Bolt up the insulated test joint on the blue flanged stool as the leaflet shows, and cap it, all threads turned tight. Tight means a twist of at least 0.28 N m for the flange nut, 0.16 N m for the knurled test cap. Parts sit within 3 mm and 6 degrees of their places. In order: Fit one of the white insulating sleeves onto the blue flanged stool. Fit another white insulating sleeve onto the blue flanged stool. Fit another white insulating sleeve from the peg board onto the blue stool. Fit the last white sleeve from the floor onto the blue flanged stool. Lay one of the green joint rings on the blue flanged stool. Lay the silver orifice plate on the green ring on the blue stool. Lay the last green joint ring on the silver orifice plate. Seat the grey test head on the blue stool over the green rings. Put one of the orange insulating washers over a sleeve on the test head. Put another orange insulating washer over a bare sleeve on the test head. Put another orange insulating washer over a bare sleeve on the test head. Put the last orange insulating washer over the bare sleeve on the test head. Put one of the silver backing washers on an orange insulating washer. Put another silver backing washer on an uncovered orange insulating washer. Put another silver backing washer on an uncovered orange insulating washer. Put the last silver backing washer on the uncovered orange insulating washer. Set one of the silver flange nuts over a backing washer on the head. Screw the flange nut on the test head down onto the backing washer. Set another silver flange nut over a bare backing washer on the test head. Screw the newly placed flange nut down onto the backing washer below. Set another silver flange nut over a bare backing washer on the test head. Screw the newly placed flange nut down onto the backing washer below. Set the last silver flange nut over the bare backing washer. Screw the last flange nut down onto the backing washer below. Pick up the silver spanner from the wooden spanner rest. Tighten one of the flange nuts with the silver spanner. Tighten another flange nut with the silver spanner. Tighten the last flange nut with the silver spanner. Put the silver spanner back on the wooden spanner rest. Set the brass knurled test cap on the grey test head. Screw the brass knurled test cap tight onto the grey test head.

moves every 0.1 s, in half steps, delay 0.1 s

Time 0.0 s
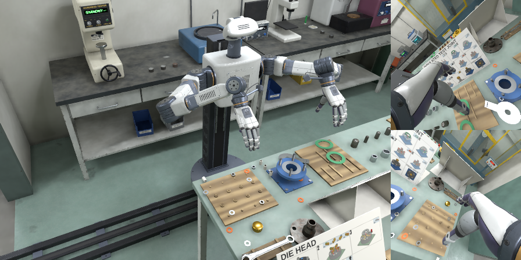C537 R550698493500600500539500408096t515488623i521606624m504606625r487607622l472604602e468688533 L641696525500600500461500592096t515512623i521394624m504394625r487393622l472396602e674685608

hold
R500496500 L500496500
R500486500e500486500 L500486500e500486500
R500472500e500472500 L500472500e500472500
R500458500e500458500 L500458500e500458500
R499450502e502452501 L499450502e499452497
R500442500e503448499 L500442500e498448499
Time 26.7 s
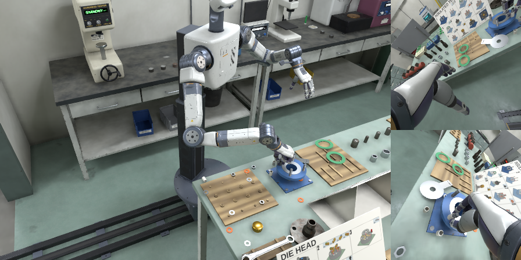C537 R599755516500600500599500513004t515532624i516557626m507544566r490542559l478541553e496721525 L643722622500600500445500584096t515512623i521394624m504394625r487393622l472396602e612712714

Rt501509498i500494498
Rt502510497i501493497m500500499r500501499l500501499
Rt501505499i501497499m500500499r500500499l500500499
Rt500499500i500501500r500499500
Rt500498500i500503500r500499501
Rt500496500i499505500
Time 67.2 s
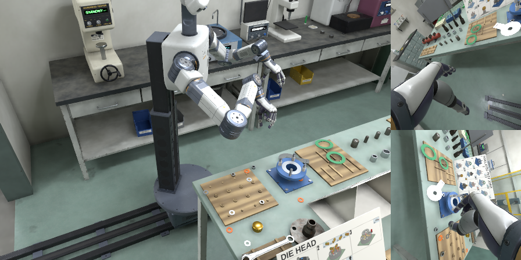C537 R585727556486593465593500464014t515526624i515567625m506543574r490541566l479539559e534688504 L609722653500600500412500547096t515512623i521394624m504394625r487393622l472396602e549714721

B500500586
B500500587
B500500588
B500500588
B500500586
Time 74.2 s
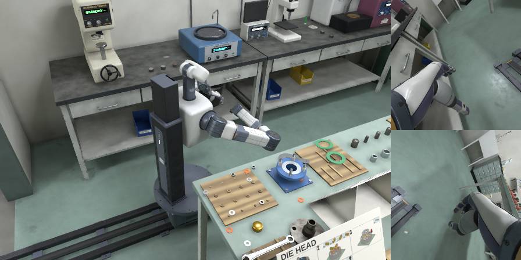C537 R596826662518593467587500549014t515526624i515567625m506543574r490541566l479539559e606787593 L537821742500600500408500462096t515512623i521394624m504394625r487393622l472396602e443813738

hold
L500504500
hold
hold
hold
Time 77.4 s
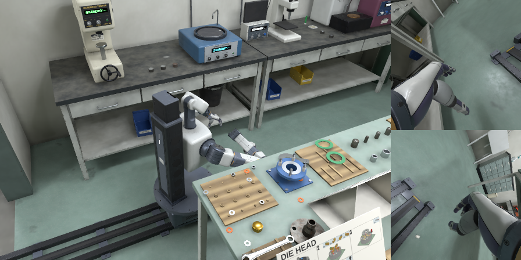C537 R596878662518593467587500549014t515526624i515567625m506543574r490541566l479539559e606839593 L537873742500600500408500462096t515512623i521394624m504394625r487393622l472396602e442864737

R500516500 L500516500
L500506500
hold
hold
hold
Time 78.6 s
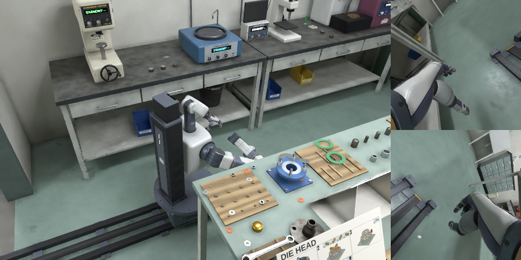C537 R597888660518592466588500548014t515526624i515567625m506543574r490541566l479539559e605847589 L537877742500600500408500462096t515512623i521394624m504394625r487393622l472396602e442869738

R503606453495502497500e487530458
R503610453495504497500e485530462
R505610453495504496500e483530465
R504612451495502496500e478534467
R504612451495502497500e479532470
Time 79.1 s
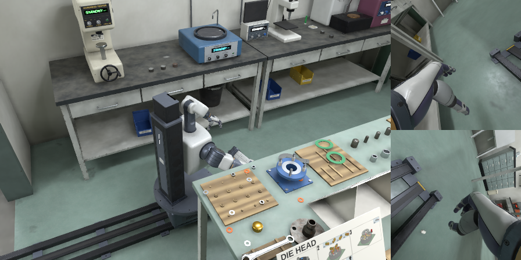C537 R597914648520590462589500546014t515526624i515567625m506543574r490541566l479539559e600855580 L537877742500600500408500462096t515512623i521394624m504394625r487393622l472396602e443869738

R503612453496502498500e478532476
R503610453496502498500e476532480
R504610451495502497500e475534483
R503610453495502497500e474534490
R502606454497502496500e473534496
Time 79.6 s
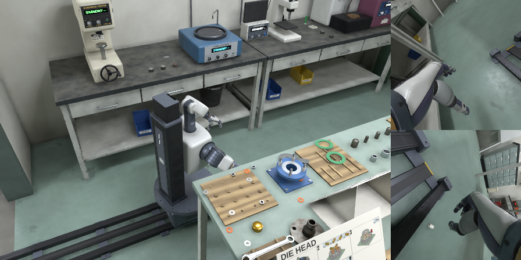C537 R598941636521588457590501545014t515526624i515567625m506543574r490541566l479539559e594863576 L537877742500600500408500462096t515512623i521394624m504394625r487393622l472396602e443869738

R502594459497502496500e474532499
R503568470e480524499
R502546481498502499500e487516500
R500522491
hold
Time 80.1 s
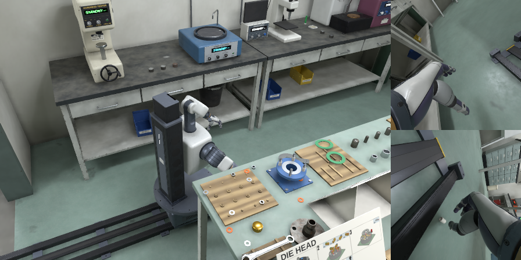C537 R599960628522586455590500543014t515526624i515567625m506543574r490541566l479539559e590868576 L537877742500600500408500462096t515512623i521394624m504394625r487393622l472396602e443869738

hold
hold
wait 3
R502510496500498500500
R503522493500494500500
R502538486500490500500
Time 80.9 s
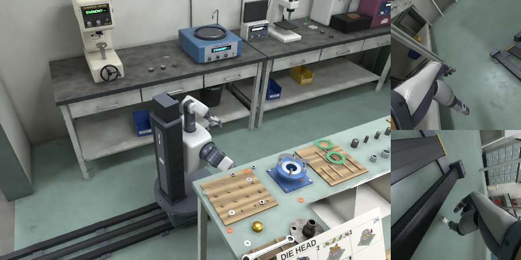C537 R599962627522586455590500544014t515526624i515567625m506543574r490541566l479539559e590869576 L537877742500600500408500462096t515512623i521394624m504394625r487393622l472396602e443869738

R503546484500488500500
R504546482500488500500
R507536486502492501500
R506528487502496501500
R507522490
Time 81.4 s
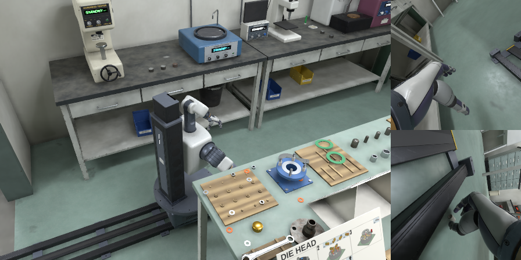C537 R600971624525587457586500551014t515526624i515567625m506543574r490541566l479539559e587871575 L537877742500600500408500462096t515512623i521394624m504394625r487393622l472396602e443869738

R503512495e501502507
R501504498
hold
Rt500505500i500495500
hold
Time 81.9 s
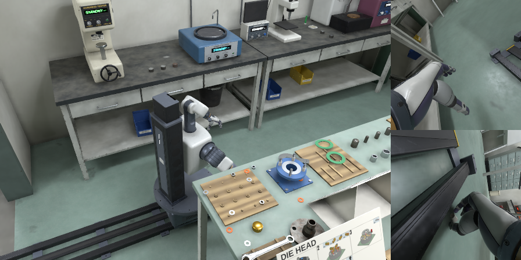C537 R601973623526587457586500551013t515527624i515567626m506543574r490541566l479539559e587871575 L537877742500600500408500462096t515512623i521394624m504394625r487393622l472396602e443869738

Ri500494500
Rt500504500i501493500
Ri501493499
Rt500504500i501491499
Rt500504500i501492499
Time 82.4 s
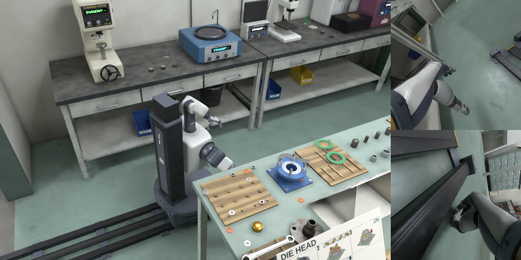C537 R601973623526587458586500551004t515533624i515561626m506543574r490541566l479539559e587871575 L537877742500600500408500462096t515512623i521394624m504394625r487393622l472396602e443869738

Rt501502499i501495498
Rt501506498i502491497m500500498r500500499l500501499
Rt501511496i502488495m500500497r500500497l501500497
Rm500500497l501501497
Rt501511497i502488496m500500497r500500497
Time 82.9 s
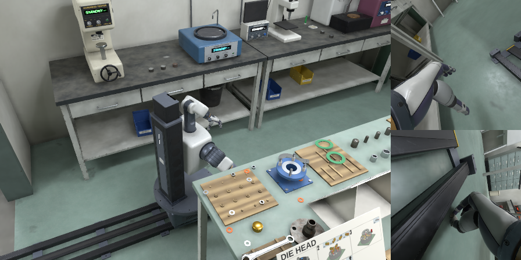C537 R601973623526587457586500551002t515534624i516559625m506544572r490541563l479539557e587871575 L537877742500600500408500462096t515512623i521394624m504394625r487393622l472396602e443869738

Rm500500497r500500497l501500498
Rm500500497l500500498
Rm500500497r500500497l500500498
hold
R500492500m500500497r500501497l500501498
R500476500
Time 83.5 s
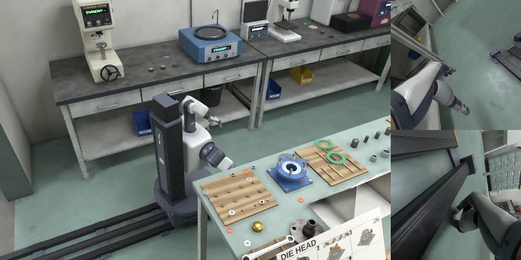C537 R601973623526587457586500551002t515534624i516559626m507544567r490540559l479540553e587871575 L537877742500600500408500462096t515512623i521394624m504394625r487393622l472396602e443869738

R500448504t501509497i501490497m500500497l500501498
R497424510t501506498i501494498m500501498r500501499l500501499
R496406518t501505499i501495499m500501499r499501500l500501500e529460481
R498396528502500501500t501506498i501493498m500500501l500500501e530458488
R497392539t501508498i501492498m500500501e530460497
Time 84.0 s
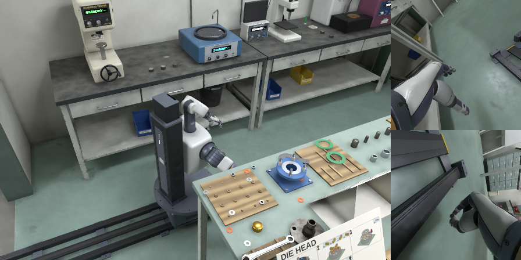C537 R600957625525587458586500551004t515533624i516559626m507545564r490542557l478541552e593863571 L537877742500600500408500462096t515512623i521394624m504394625r487393622l472396602e443869738

R497390547504502502500t501509498i501491497m500500499e527464504
R497390552503502504500t501510497i502490496r500501499l501500499e525468512
R498388555505502504500t501511497i502488496e524468516
R498388555505500504500l500501499e523468522
R498390555505500503500e523468526
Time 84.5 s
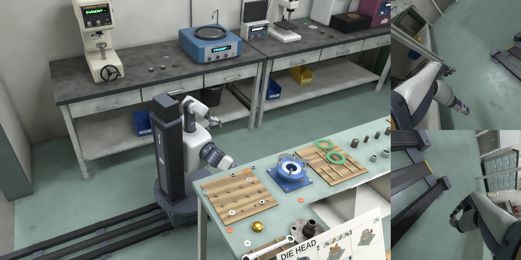C537 R599930637523589461586500551003t515534624i516559625m507545564r490543557l478541551e599855573 L537877742500600500408500462096t515512623i521394624m504394625r487393622l472396602e443869738

R498390555505502503500r500500499e522470533
R497390556505502503500
R498390555503502504500t501510497i501490497m500501499
R498390555503500504500t501512496i501489496
R499392553505500504500t501508498i501492498e516466550
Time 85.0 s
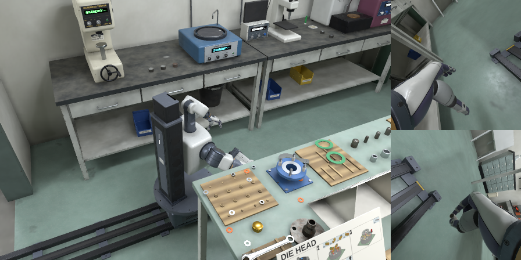C537 R599903651520591464587500550003t515534624i516559626m507545563r490543556l478542551e604848582 L537877742500600500408500462096t515512623i521394624m504394625r487393622l472396602e443869738

R498400550505502503500t501507498i501493498e516464550
R498418541504502502500t501505499i501495499m500499502r500500501l501499501
R497442530i501494498m500499503r500499502l501499502
R499468515r500499502
Rm500500502r500500502
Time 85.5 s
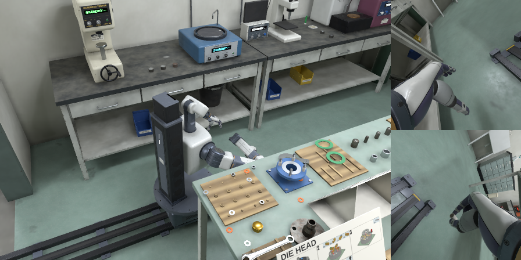C537 R598884660519593467587500549004t515533624i516559626m507545564r490542557l478541552e606843590 L537877742500600500408500462096t515512623i521394624m504394625r487393622l472396602e443869738

hold
R500502500502500501500
hold
R500500500
hold
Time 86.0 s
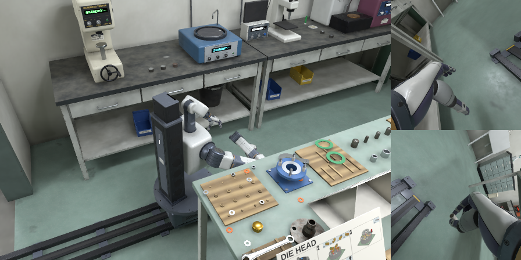C537 R598882661518593468587500549004t515533625i516559626m507545566r490542559l478541553e607842591 L537877742500600500408500462096t515512623i521394624m504394625r487393622l472396602e442869738

hold
R500498500 L500498500
R500494500 L500494500
R500488500e502484501 L500486500e500486500
R500480500e500476500 L500480500e498478499
R500472500e500468500 L500472500e498468499
R500466500e500466500 L500468500e498466499
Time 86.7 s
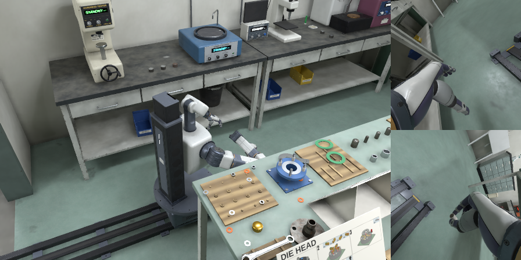C537 R598879661518593468587500549004t515533625i516559626m507545566r490542559l478541553e607838591 L537874742500600500408500462096t515512623i521394624m504394625r487393622l472396602e443866738

R500458500e500458500 L500458500e500458500
R500452500e500454500 L500452500e500454500
R500448500e502450501 L500446500e504450502
R500442500e501448503 L500442500e505450504
R500446500e502450501 L500446500e503452504
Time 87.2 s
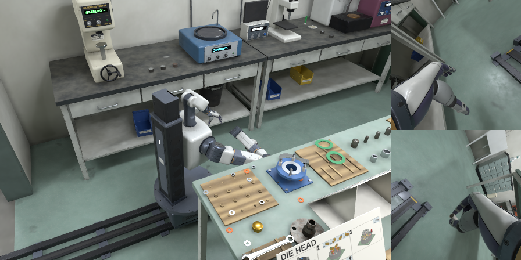C537 R598868661518593468587500549004t515533625i516559626m507545566r490542559l478541553e607827591 L537863742500600500408500462096t515512623i521394624m504394625r487393622l472396602e443854738

R500452500e500454500 L500454500e500454500
R500456500e500456500 L500456500e500454500
R502454501e500454500 L502454501e500454500
R500452500e500454500 L500452500e502452501
R500452500e500454500 L500452500e500454500
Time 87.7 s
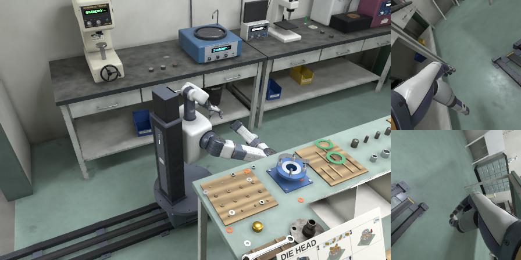C537 R598856661518593468587500549004t515533625i516559626m507545566r490542559l478541553e607818591 L537852742500600500408500462096t515512623i521394624m504394625r487393622l472396602e443845738

R500456500e500454500 L500454500e498454499
R500454500e500452500 L500454500e500454500
R500456500e500454500 L500456500e498454499
R500452500e500454500 L500454500e500454500
R500454500t500506498i501495499m500499501l500499501e500454500 L500454500e500454500
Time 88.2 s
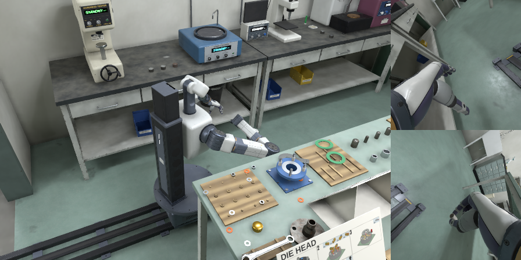C537 R598844661518593468587500549004t515533625i516559626m507545566r490542559l478541553e607804591 L537839742500600500408500462096t515512623i521394624m504394625r487393622l472396602e443832738

R500454500e500454500 L500454500e500454500
R500458500e500456500 L500456500e498456499
R500458500e500456500 L500456500e498456499
R500452500e500454500 L500454500e500454500
R500452500e500452500 L500452500e500452500
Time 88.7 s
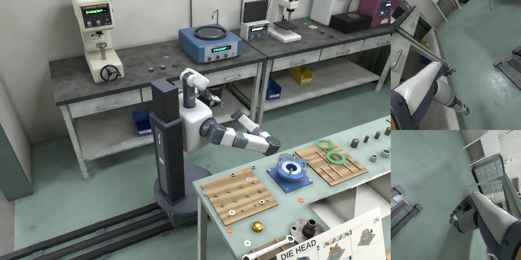C537 R598833661518593468587500549003t515534624i516560626m507544567r490542559l478540554e607793591 L537828742500600500408500462096t515512623i521394624m504394625r487393622l472396602e443820738

R500450500e500452500 L500450500e500452500
R500454500e500452500 L500454500e500452500
R500454500e500454500 L500456500e498454499
R500454500e500454500 L500454500e500454500
R500454500e500454500 L500454500e500454500
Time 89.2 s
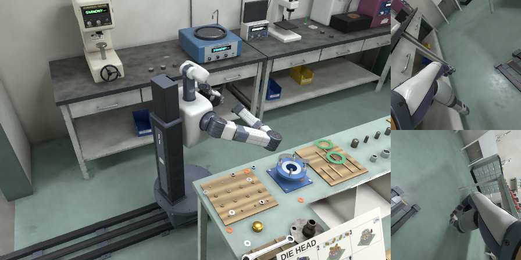C537 R598821661518593468587500549003t515534624i516560626m507544567r490542559l478540554e607781591 L537817742500600500408500462096t515512623i521394624m504394625r487393622l472396602e443809738

R500452500e500454500 L500452500e502454501
R500456500e500456500 L500456500e500456500
R500454500e500454500 L500454500e500454500
R500454500e500454500 L500454500e500454500
R500456500e500454500 L500456500e498454499
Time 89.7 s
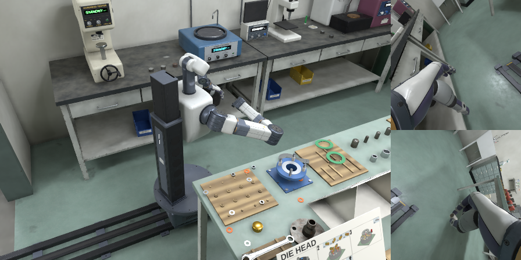C537 R598810661518593468587500549003t515534624i516560626m507544567r490542559l478540554e607770591 L537805742500600500408500462096t515512623i521394624m504394625r487393622l472396602e443798738

R500456500e500454500 L500454500e500454500
R500456500e500454500 L500456500e498454499
R500452500e500454500 L500454500e500454500
R500454500e500456500 L500456500e500456500
R500456500e500456500 L500454500e500456500
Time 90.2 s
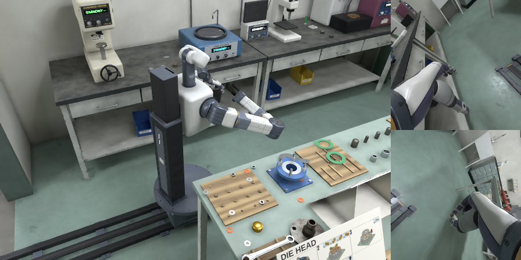C537 R598800661518593468587500549003t515534624i516560626m507544567r490542559l478540554e607761591 L537795742500600500408500462096t515512623i521394624m504394625r487393622l472396602e443789738

R500456500e500454500 L500454500e500454500
R500456500e500454500 L500456500e500454500
R500454500e500454500 L500456500e500456500
R500456500e500456500 L500458500e498456499
R500464500e498458499 L500462500e497458496
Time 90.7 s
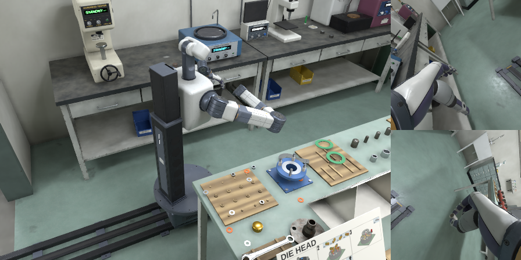C537 R598788661518593468587500549003t515534624i516560626m507544567r490542559l478540554e607748591 L537783742500600500408500462096t515512623i521394624m504394625r487393622l472396602e443776738

R500472500e498464499 L500470500e494462495
R500478500e498472499 L500478500e497472496
R500484500e500484500 L500486500e498484499
hold
hold
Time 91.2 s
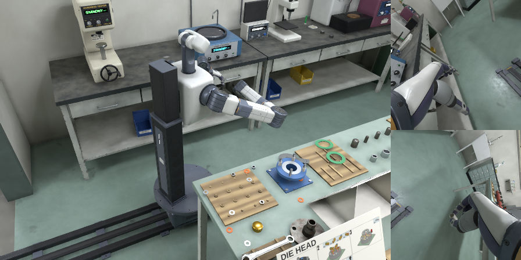C537 R598782661518593468587500549003t515534624i516560626m507544567r490542559l478540554e607742591 L537777742500600500408500462096t515512623i521394624m504394625r487393622l472396602e442770738

L500498500
hold
Rt501505499r500499500
hold
R500498500 L500498500
R500492500e500492500 L500492500e500490500
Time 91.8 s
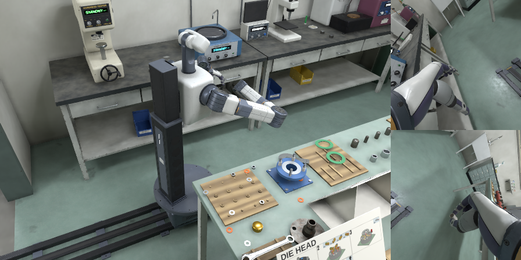C537 R598782661518593468587500549003t515533624i516560626m507544567r490541559l478540554e607742591 L537777742500600500408500462096t515512623i521394624m504394625r487393622l472396602e443770738

R500482500e500480500 L500480500e500480500
R500470500e500468500 L500468500e498468499
R500460500e500460500 L500460500e500460500
R500448500e500454500 L500450500e502454501
R500440500e501448503 L500440500e505450504
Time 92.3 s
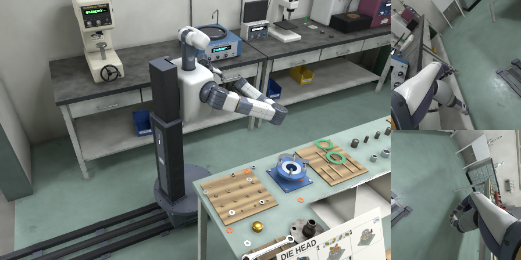C537 R599775661518593468587500549003t515533624i516560626m507544567r490541559l478540554e607734591 L537771742500600500408500462096t515512623i521394624m504394625r487393622l472396602e443762738

R500444500e501448503 L500444500e503450504
R500452500e502452501 L500450500e501452503
R500456500e500456500 L500456500e500456500
R500452500e500454500 L500454500e500454500
R500454500e500456500 L500456500e498456499
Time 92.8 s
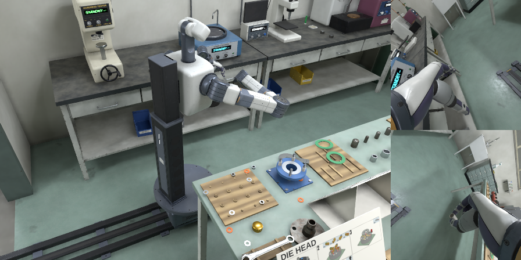C537 R599762661518593468587500549003t515533624i516560626m507544567r490541559l478540554e607722591 L537758742500600500408500462096t515512623i521394624m504394625r487393622l472396602e443750738

R500454500e500456500 L500454500e500454500
R500458500e500456500 L500456500e500456500
R500454500e500454500 L500454500e500454500
R500456500e500454500 L500456500e498456499
R500454500e500454500 L500454500e500454500
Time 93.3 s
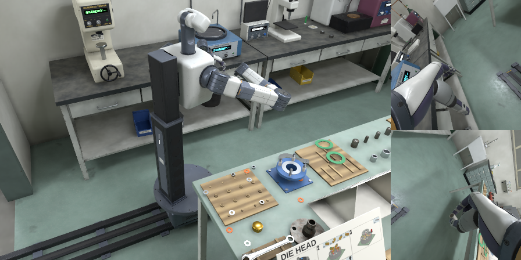C537 R598751661518593468587500549003t515533624i516560626m507544567r490541559l478540554e607711591 L537747742500600500408500462096t515512623i521394624m504394625r487393622l472396602e443739738

R500456500e500454500 L500454500e500454500
R500454500e500454500 L500454500e500454500
R500456500e500454500 L500456500e498454499
R500454500e500454500 L500456500e498456499
R500452500e500454500 L500454500e500454500
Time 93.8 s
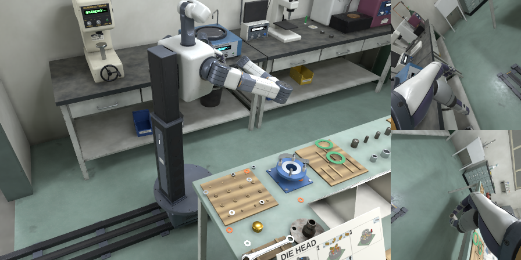C537 R598740661518593468587500549003t515533624i516560626m507544567r490541559l478540554e607700591 L537735742500600500408500462096t515512623i521394624m504394625r487393622l472396602e443728738

R500452500e500454500 L500454500e500454500
R500456500e500454500 L500454500e500454500
R500460500e500456500 L500458500e498456499
R500466500e498460499 L500466500e495458496
R500478500e498472499 L500478500e495470496
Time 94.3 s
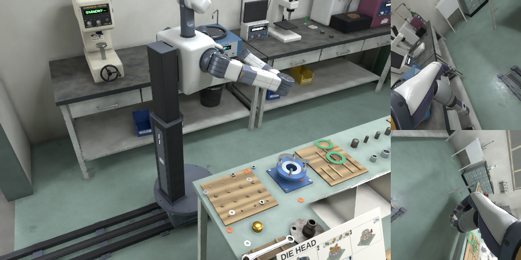C537 R598729661518593468587500549003t515533624i516560626m507544567r490541559l478540554e607689591 L537724742500600500408500462096t515512623i521394624m504394625r487393622l472396602e443717738

hold
hold
hold
B504499500
B516496500
